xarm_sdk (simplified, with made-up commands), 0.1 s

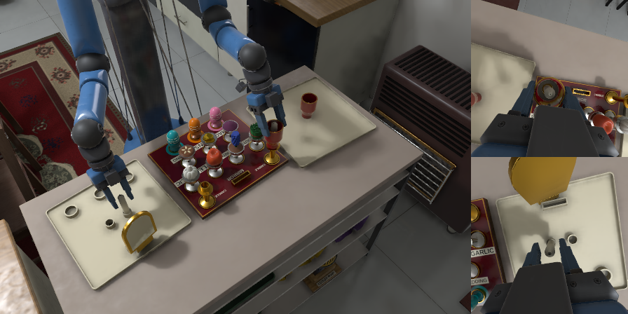R 516 -397 88, 35 0 -94, 0 -100 0, 39. L 634 75 166, 47 0 -88, 0 -100 0, 56. Base. Camera 1229 -521 1029, -51 38 -77, 62 78 -2
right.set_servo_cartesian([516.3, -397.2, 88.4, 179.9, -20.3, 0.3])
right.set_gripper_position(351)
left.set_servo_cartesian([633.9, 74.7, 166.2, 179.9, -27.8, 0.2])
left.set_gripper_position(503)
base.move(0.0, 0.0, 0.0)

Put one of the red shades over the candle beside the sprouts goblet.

right.set_servo_cartesian([516.2, -397.1, 86.5, 179.9, -20.3, 0.3])
left.set_servo_cartesian([634.4, 74.7, 162.9, 179.9, -27.8, 0.2])
left.set_gripper_position(453)
base.move(-0.1, 0.0, 0.0)
